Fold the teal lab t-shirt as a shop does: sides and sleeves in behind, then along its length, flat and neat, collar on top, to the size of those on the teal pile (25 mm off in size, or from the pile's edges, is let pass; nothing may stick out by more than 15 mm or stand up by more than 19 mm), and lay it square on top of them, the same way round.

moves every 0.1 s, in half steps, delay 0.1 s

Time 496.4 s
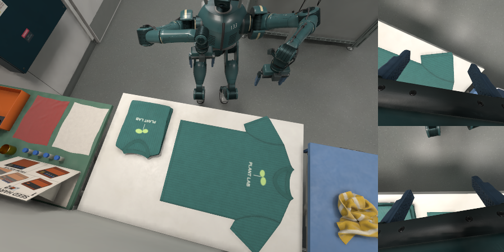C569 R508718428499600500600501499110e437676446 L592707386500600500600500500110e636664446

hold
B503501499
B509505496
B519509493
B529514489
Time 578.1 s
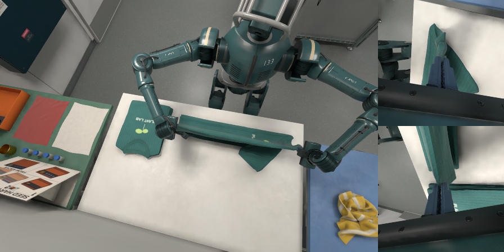C569 R471729340510589544479545413004e442659383 L626729304510589544480545413003e671660330

hold
hold
hold
hold
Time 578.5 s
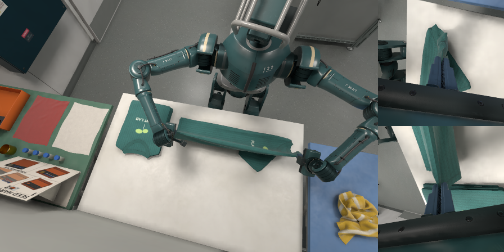C569 R469729334510589544479545413004e441659377 L624730297511589544480545413003e670660324

hold
hold
hold
hold
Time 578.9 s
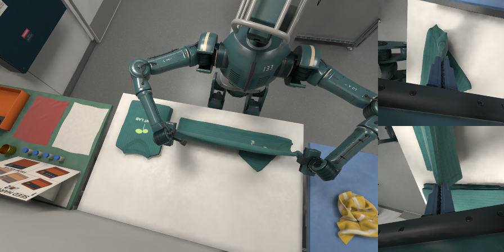C569 R469729334510589544479545413004e441659377 L624730297510589544480545413003e670660324

hold
hold
hold
hold
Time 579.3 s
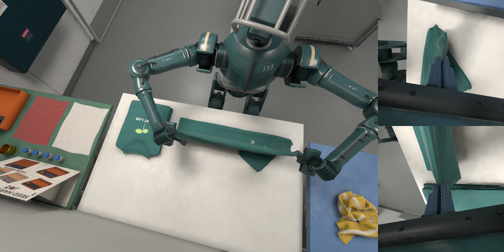C569 R469729334510589544479545413004e441659377 L624730297511589544480545413003e670660324

hold
hold
hold
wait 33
R498508494 L498508494
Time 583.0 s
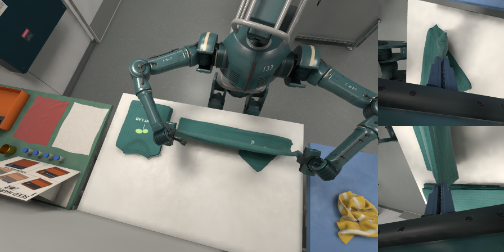C569 R469729334510589544479545413004e441659377 L624730297511589544480545413003e670660324

R497516487 L496516485
R495522481500500500500 L494522479
R494524479 L496524478
R496524478 L496524478500502500500
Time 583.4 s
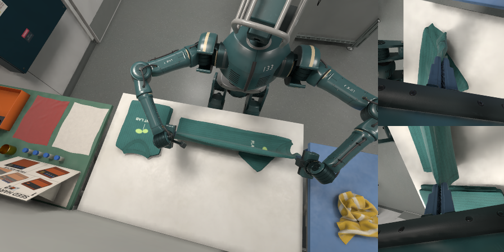C569 R469732331510589544479546413004e442660375 L623733294511589544480545413003e668661322

R494526477 L494526477
R495528474 L492528473
R493530472 L493530472
R492530471 L495530471
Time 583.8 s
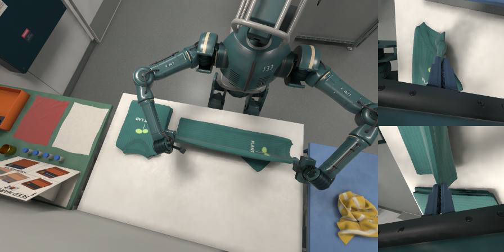C569 R468738326511589544479546413004e444663370 L622739289511589544479546413003e663664319

R492532471 L495530471
R492532471 L492532471
R493534472 L492534471
R493534472 L492534471e466516483
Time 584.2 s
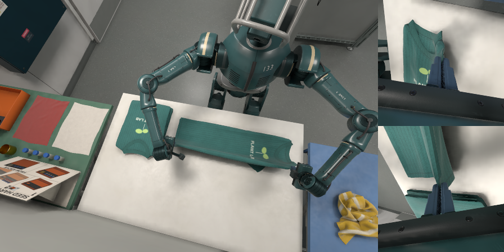C569 R466746319511589544479546413004e449668363 L620747282511589544479546414003e656669314

R493534472 L493534472e466518483
R493534472 L493534472e468520485
R495536474 L495536474
R493536475 L495534474
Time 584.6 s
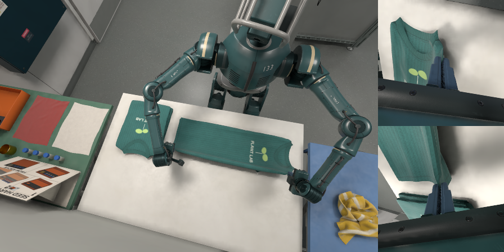C569 R465753313511589544479546414004e454674357 L619754276511589544479546413003e649673311

R494534477 L494532477
R496532478 L496532478
R497530480 L497532480
R496530482 L495530481
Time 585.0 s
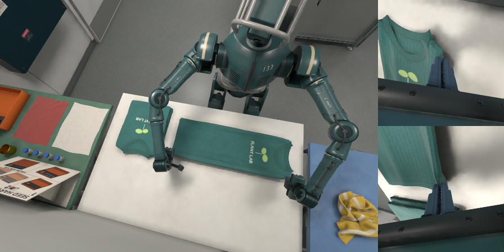C569 R464759309511589544479546413004e458678353 L618760272511589544479546413003e643678309

R496530485 L495530484
R496526488 L497528487
R497522490 L499524488
R499514493 L499514493
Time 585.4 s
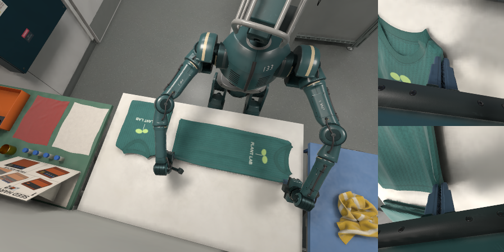C569 R463765306511589544479546414004e463684349 L617766269511589544479546413003e637684308

hold
hold
hold
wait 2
R498498501500500500510 L500498500500498500511
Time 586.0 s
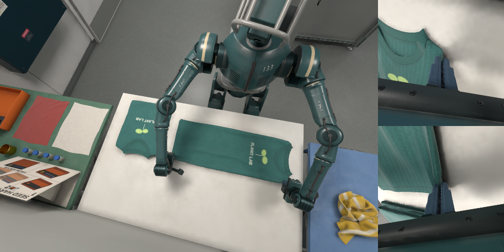C569 R463766305510589544479545413004e465686348 L617767269511589544479545413003e635685308

R500496503500500500520 L501496502500498500521
R500494503497500500500 L500494503498500501500
R500494500496500501510 L500494500496500501508
R497494490491500502500 L497494490491500502500
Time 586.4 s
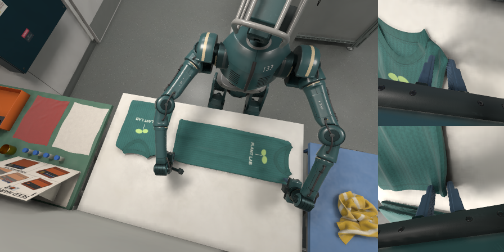C569 R463766306510590543479544413027e464685349 L617767269510590543479544413025e636685308

R496496478487500503500 L494494479488500504500
R492496471485500504500 L492496471485500504500
R491496466482500504500 L493496468482500504500e502484499
R492490463481500505500 L492492463481500505500
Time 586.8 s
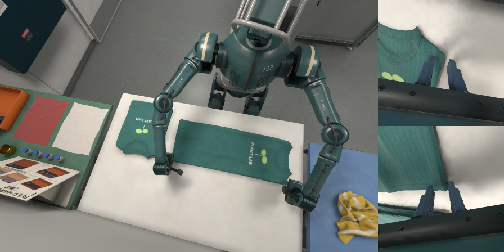C569 R461765301508593535478536409027e462683350 L616766264508593535479536409025e638683308

R491488466482500504500 L493488465482500504500
R494490477490500503500 L494492477490500503500
R500496490496500501500
R502500499 L500500500
